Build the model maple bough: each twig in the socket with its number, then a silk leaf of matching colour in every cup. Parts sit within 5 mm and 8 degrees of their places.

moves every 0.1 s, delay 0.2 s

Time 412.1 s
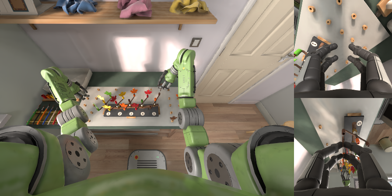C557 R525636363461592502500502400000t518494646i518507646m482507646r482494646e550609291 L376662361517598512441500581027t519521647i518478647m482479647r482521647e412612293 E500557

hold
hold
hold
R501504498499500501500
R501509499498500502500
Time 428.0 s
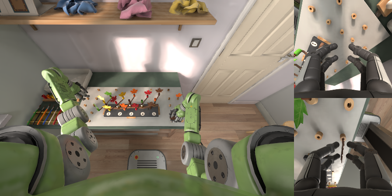C557 R552688323471595488517493402017t518484646i518517646m482515647r482484647e552626255 L376663361517598512441500581027t519521647i518478647m482479647r482521647e412613293 E500557

Rt500505500i500496500m500496500r500504500
Rt500505500i500496500m500495500r500505500
Rt500505500i500496500m500495500r500505500
Ri500496500m500496500r500505500
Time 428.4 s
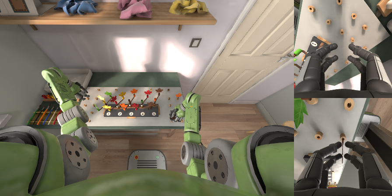C557 R552688323471595488517493402006t518491646i518513646m482510646r482490647e552626255 L376662361517598512441500581027t519521647i518478647m482479647r482521647e412613293 E500557

Ri500495500m500500499r500500499
Rt500502499i500497499m500496498r500505498
Rt500505497i500493496m500490495r500510495
Rt500507496i500491495m500488495r500512495
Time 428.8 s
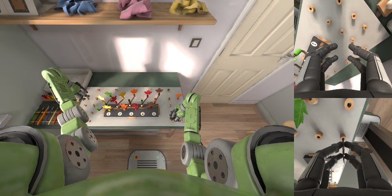C557 R552688323471595488517493402000t518494647i518510647m482508647r482493647e552626255 L376663361517598512441500581027t519521647i518478647m482479647r482521647e412613293 E500557

hold
hold
hold
R501497499
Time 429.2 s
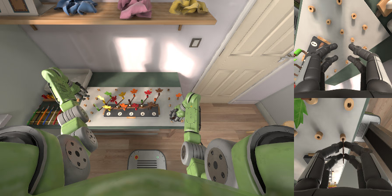C557 R552688323471595488517493402000t518496646i518509646m482506646r482494647e552626255 L376662361517598512441500581027t519521647i518478647m482479647r482521647e412613293 E500557

R501491499
R501484499
R501478499
R499471500500501500500
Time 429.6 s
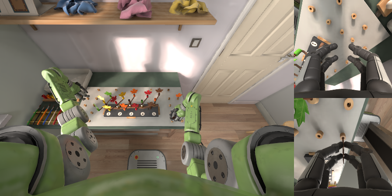C557 R552686323471595488517493402000t518496646i518509646m482506646r482494647e552626255 L376663361517598512441500581027t519521647i518478647m482479647r482521647e412613293 E500557

R497463502500503500500
R492455505501506500500
R485451510501508500500
R477451515501509501500
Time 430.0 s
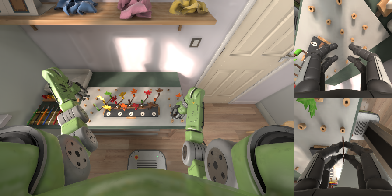C557 R551673324471595490514494401000t518496646i518508646m482506646r482494647e552621255 L376662361517598512441500581027t519521647i518478647m482479647r482521647e412613293 E500557

R471455519501510501500
R465460521501510501500
R460465522502511501500
R457470521502512502500
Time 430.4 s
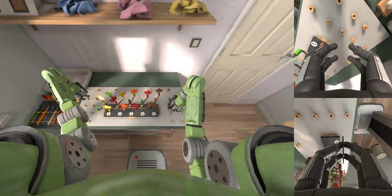C557 R541653331470595496500496400000t518496646i518508646m482506646r482494647e551615259 L376662361517598512441500581027t519521647i518478647m482479647r482521647e412613293 E500557

R454474520502513502500
R451477519502513502500e487501522
R449481517502512503500e485499519
R447485514502512503500
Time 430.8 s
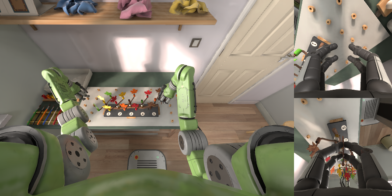C557 R522641340469595503483498401000t518496646i518508646m482506646r482494647e548614267 L376662361517598512441500581027t519521647i518478647m482479647r482521647e412613293 E500557

R446487512502512503500
R444490510503512503500
R444494507503511503500
R444497504502510503500
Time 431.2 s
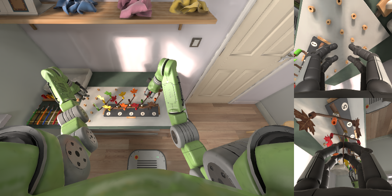C557 R499635347467594511466499406000t518496646i518508646m482506646r482494647e541614275 L376662361517598512441500581027t519521647i518478647m482479647r482521647e412613293 E500557

R445500502502509503500
R450504499502507503500
R459508498501505502500
R472511497501503502500
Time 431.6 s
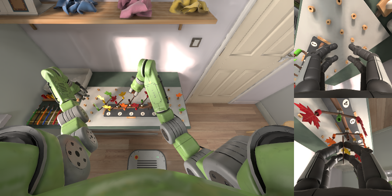C557 R476634349466592518454500411000t518496646i518508646m482506646r482494647e531616280 L376662361517598512441500581027t519521647i518478647m482479647r482521647e413613293 E500557

R487513498
R498511499501501501500
R502506499
hold
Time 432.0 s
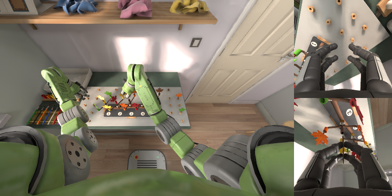C557 R466639348466592520450500413000t518496646i518508646m482506646r482494647e525619280 L376662361517598512441500581027t519521647i518478647m482479647r482521647e413613293 E500557

R501500499
hold
R501500499
R501502500499500501500
R502504501
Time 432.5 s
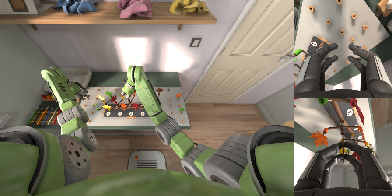C557 R465640348466592520450500414000t518496646i518508646m482506646r482494647e525620280 L376662361517598512441500581027t519521647i518478647m482479647r482521647e413613293 E500557

R502505501499500501500
R501506500499500500500
R500506500
R500507499499500499500
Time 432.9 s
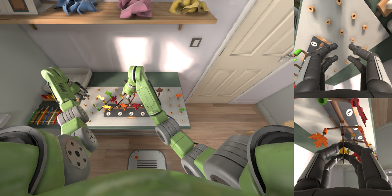C557 R466641349465592519450499414000t518496646i518508646m482506646r482494647e526620280 L376662361517598512441500581027t519521647i518478647m482479647r482521647e413613293 E500557

R500508499499500498500
R500508500498500497500
R499507500498500497500
R499507500499500497500
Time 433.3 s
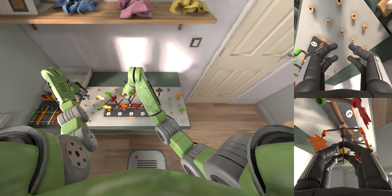C557 R465645349466592518450498414000t518496646i518508646m482506646r482494647e525621280 L376662361517598512441500581027t519521647i518478647m482479647r482521647e413613293 E500557

R500506499499500498500
R501504499
hold
hold
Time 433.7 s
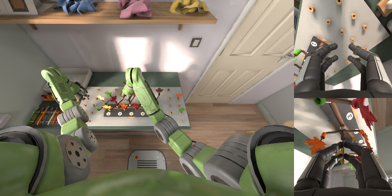C557 R465648349470594515450498414000t518496646i518508646m482506646r482494647e524620281 L376662361517598512441500581027t519521647i518478647m482479647r482521647e413613293 E500557

hold
Rt500503499i500496498m500495498r500506498
Rt500501500i500499500m500499500r500501500
Rt500499500i500501500m500501500r500499500
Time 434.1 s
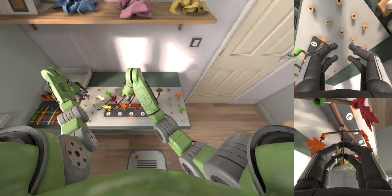C557 R465648350470594515450498414000t518496646i518508646m482506646r482494647e524620282 L376662361517598512441500581027t519521647i518478647m482479647r482521647e413613293 E500557

Rt500498500i500502500m500502500r500498500
Rt500497499m500502499r500498499
Rt500497500i500503500m500503500r500497500
Rt500491500i500508500m500508500r500491500
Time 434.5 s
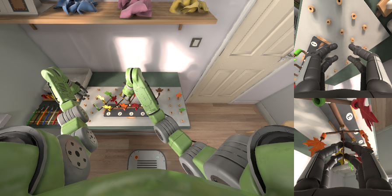C557 R465648350470594515450498414001t518494646i518510646m482508647r482492647e524620282 L376662361517598512441500581027t519521647i518478647m482479647r482521647e413613293 E500557

Rt500487501i500512500m500512500r500488500
hold
Rt500493500i500505500
Rr500497500
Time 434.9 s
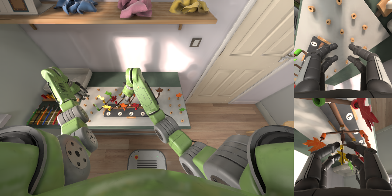C557 R465648350470594515450498414020t518483646i518519646m482517646r482483647e524620281 L376662361517598512441500581027t519521647i518478647m482479647r482521647e413613293 E500557

hold
R501495499
R501488499
R502477499
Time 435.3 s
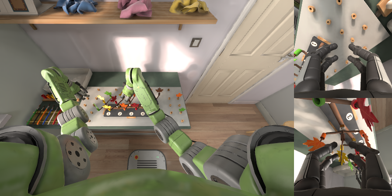C557 R465648350470594515450498414027t518479646i518522646m482521646r482479647e524620281 L376662361517598512441500581027t519521647i518478647m482479647r482521647e413613293 E500557

R504467498500499500500
R513461498500498500500
R526463497500497499500
R539471496500496499500
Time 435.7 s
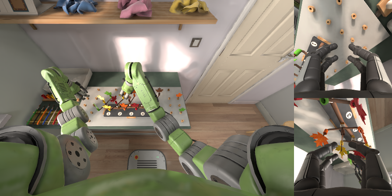C557 R466638349470594515450498413027t518479646i518522646m482521646r482479647e523616283 L376662361517598512441500581027t519521647i518478647m482479647r482521647e413613293 E500557

R551481495500495499500
R557491494500494499500e528489487 Le499500501
R559499494500493499500
R559506494499493499500
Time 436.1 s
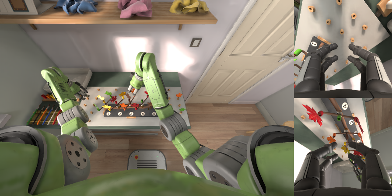C557 R482627348470594514456499410027t518479646i518522646m482521646r482479647e529611282 L376662361517598512442500581027t519521647i518478647m482479647r482521647e413613293 E500557

R558510495499493499500
R557513495500492498500
R557517495500492498500
R557519494500492499500
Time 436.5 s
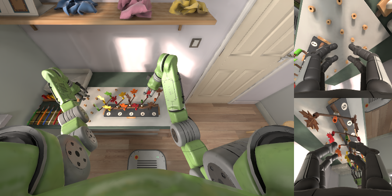C557 R505630346469594511465499406027t518479646i518522646m482521646r482479647e540610276 L376663361517598512441500581027t519521647i518478647m482479647r482521647e412614293 E500557

R556521494500492499500
R555523495500492499500
R554525495500493499500
R552527495500493499500
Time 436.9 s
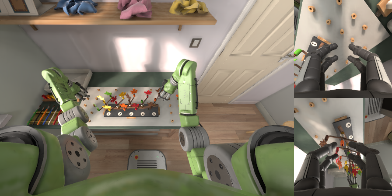C557 R528638344469595508476500403027t518479646i518522646m482521646r482479647e548611270 L376663361517598512441500581027t519521647i518478647m482479647r482521647e412614293 E500557

R551529495500493498500
R549531495500493499500
R547534495500493499500
R544537496500493499500
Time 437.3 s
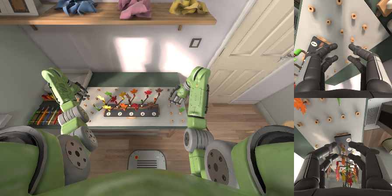C557 R549650343469595504486500401027t518479646i518522646m482521646r482479647e553612268 L376663361517598512441500581027t519521647i518478647m482479647r482521647e412614293 E500557

R541540496501494499500
R536543497501495499500
R529546497501496499500
R519545498500497499500
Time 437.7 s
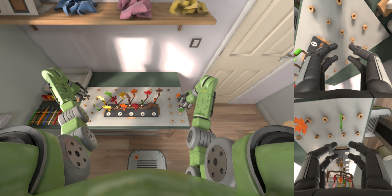C557 R567666341468595501496500400027t518479646i518522646m482521646r482479647e558616269 L376663361517598512441500581027t519521647i518478647m482479647r482521647e412614293 E500557

R509540498
R503532499501499499500
R501523499
R500513499
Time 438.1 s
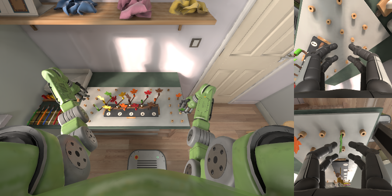C557 R573683341469595499500499400027t518479646i518522646m482521646r482479647e561622271 L376663361517598512441500581027t519521647i518478647m482479647r482521647e412614293 E500557

R500505499
hold
hold
Rt500504500i500496500m500496500r500505500
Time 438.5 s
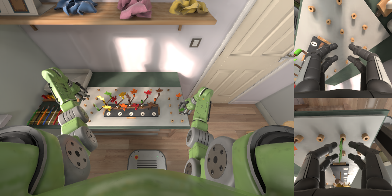C557 R573688341469595500500500400027t518479646i518522646m482521646r482479647e561624270 L376663361517598512441500581027t519521647i518478647m482479647r482521647e412614293 E500557

hold
Rt500504500m500496500r500505500
Rt500504500i500496500m500496500r500505500
Rt500504500i500496500m500496500r500505500
Rt500504500m500496500r500505500
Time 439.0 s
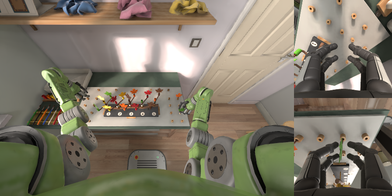C557 R573688341469595500500500400020t518482646i518518646m482518646r482483647e561624270 L376663361517598512441500581027t519521647i518478647m482479647r482521647e412614293 E500557

Rt500504500i500496500m500496500r500505500
Rt500504500i500496500m500496500r500505500
Rt500504500m500496500r500505499
Rt500504500i500496500m500495500r500506499
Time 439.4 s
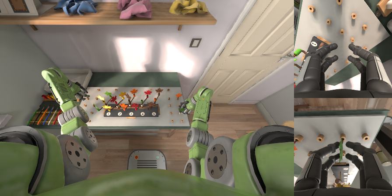C557 R573688341470595500500500400012t518487646i518515646m482514646r482488647e561624270 L376663361517598512441500581027t519521647i518478647m482479647r482521647e412614293 E500557

Rt500504500i500496500m500495500r500505500
Rt500504500i500496500m500495500
Rt500504500i500496500m500500499r500499500
Rt500501500i500496500m500501499
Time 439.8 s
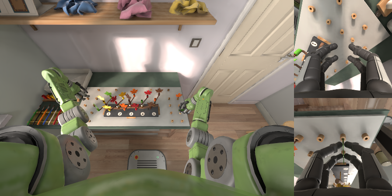C557 R573688341470595500500500400002t518492646i518510646m482509647r482494646e561624270 L376663361517598512441500581027t519521647i518478647m482479647r482521647e412614293 E500557

Rt500502498i500496498m500494497r500507497
Rt500505497i500491496m500489496r500512496
Rt500507497m500488496r500512496
Ri500492496r500510496
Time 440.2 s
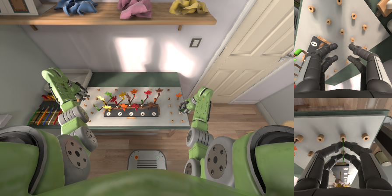C557 R573688341470595500500500400000t518493647i518508647m482509646r482493647e561624270 L376663361517598512441500581027t519521647i518478647m482479647r482521647e412614293 E500557

R501496499
R501490499r500510495
R501484499
R501479499
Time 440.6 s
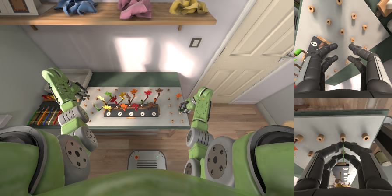C557 R573688341469595500500500400000t518495646i518508646m482508647r482495647e561624270 L376663361517598512441500581027t519521647i518478647m482479647r482521647e412614293 E500557

R498472499500501501500
R493462499500503501500
R485456500500505501500
R475453500500506501500
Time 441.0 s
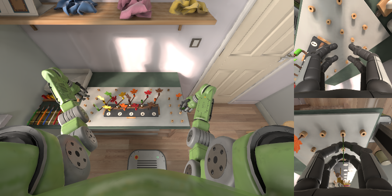C557 R573679341469595501499501400000t518495646i518508646m482508647r482495647e561621270 L376663361517598512441500581027t519521647i518478647m482479647r482521647e412614293 E500557

R465454501500508501500
R459458501500509501500
R454462501500509502500
R452466502500509503500
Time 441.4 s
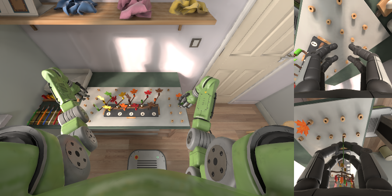C557 R564661341469595504490501400000t518495646i518508646m482508647r482495647e558617267 L376663361517598512441500581027t519521647i518478647m482479647r482521647e412614293 E500557

R450470502500510503500
R449474502500510503500
R447476502501510503500
R446478502501510503500
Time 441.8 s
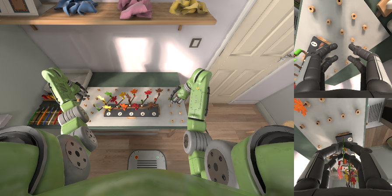C557 R544647343468594509477501403000t518495646i518508646m482508647r482495647e553615266 L376663361517598512441500581027t519521647i518478647m482479647r482521647e412614293 E500557

R445481501500510503500
R445483502500510503500
R445486502501509503500
R445489502501507503500
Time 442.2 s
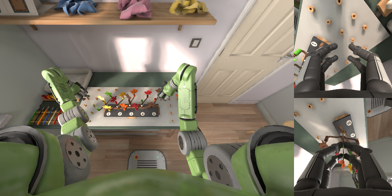C557 R521638344467593514463501407000t518495646i518508646m482508647r482495647e547617268 L376663361517598512441500581027t519521647i518478647m482479647r482521647e412614293 E500557

R450493502500506503500
R458499502500504502500
R471505500501503502500
R486510499
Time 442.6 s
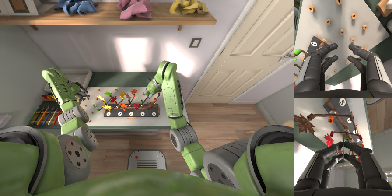C557 R499633345466592519452500412000t518495646i518508646m482508647r482495647e540618273 L376663361517598512441500581027t519521647i518478647m482479647r482521647e412614293 E500557

R497510499
hold
hold
R501500499500500500500
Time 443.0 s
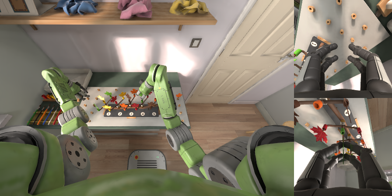C557 R490636346466592520450500413000t518495646i518508646m482508647r482495647e537621273 L376663361517598512441500581027t519521647i518478647m482479647r482521647e413614293 E500557

hold
R501502500
R502506501499500501500
R503509500
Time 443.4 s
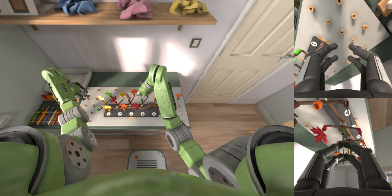C557 R490637346465592520450500413000t518495646i518508646m482508647r482495647e537622273 L376663361517598512441500581027t519521647i518478647m482479647r482521647e412614293 E500557

R503509499500500502500t500505498i500492497m500488495r500511495
R503508498501500502500
R503508498502500503500
R502508498502500503500
